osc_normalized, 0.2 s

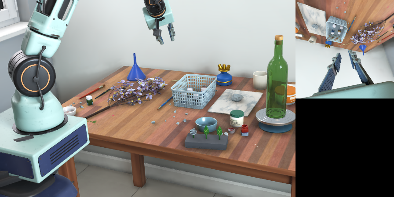R 682 -75 319, 68 17 -71, -47 85 -24, 30. Base. Camera -780 -792 745, 81 45 -38, 46 -88 -7

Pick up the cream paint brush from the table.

[0.019, -0.007, -0.056, -0.088, -0.079, -0.148, 0.56, 0.000, 0.000, 0.000]
